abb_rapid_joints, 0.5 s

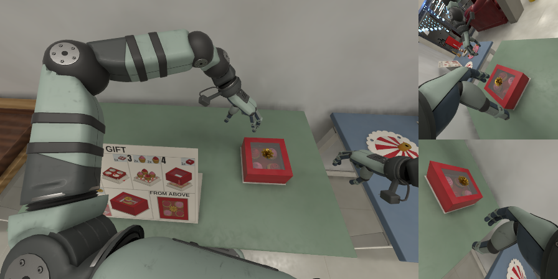R joints 114 88 79 122 64 -4 -83, 425 -334 189, 0 0 -100, 87 49 0, 50, tips 12 8 104, 20 71 105, 5 71 105, -8 34 55. L joints 118 23 70 87 43 -42 -102, 483 2 252, -1 0 -100, 13 99 0, 80, tips 13 7 104, 20 -86 105, 5 -86 105, -8 -34 55. Torso joints 785. Base. Head 14 55. Camera 124 16 658, 56 14 -82, 24 -97 0
T_ROB_R: MoveAbsJ [114.0,88.1,79.3,121.8,63.8,-3.7,-82.8], vmax, fine, tool0;
T_ROB_R: g_MoveTo 50.2;
T_ROB_R: Set_thumb [12.4,7.9,104.3];
T_ROB_R: Set_index [20.5,70.7,104.9];
T_ROB_R: Set_middle [5.4,70.8,105.4];
T_ROB_R: Set_ring [-8.4,33.8,55.2];
T_ROB_L: MoveAbsJ [117.8,23.0,70.4,87.5,42.6,-41.6,-102.2], vmax, fine, tool0;
T_ROB_L: g_MoveTo 80.3;
T_ROB_L: Set_thumb [12.6,7.2,104.3];
T_ROB_L: Set_index [19.7,-85.9,105.4];
T_ROB_L: Set_middle [4.9,-85.5,105.2];
T_ROB_L: Set_ring [-8.3,-33.8,55.0];
Set_torso [785.2];
Set_base [0.0,0.0,0.0];
Set_head [14.0,54.9];

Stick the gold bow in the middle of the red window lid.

Stop;
